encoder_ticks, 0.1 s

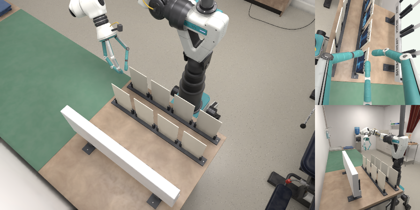R joints 19 103 -3 129 -52 56 -133, 405 -174 281, 24 59 -77, 95 -31 6, 23, tips 0 -18 200, 16 9 200, -15 9 200. Torso joints 263. Base. Camera 845 359 1103, -41 -31 -86, -60 80 0
2263,3215,2011,3516,1457,2689,533,23,0,-18,200,16,9,200,-15,9,200,263,0,0,2048

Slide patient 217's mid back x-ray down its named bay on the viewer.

2372,3178,1902,3488,1454,2721,515,23,0,-18,200,16,9,200,-15,9,200,262,0,0,2048
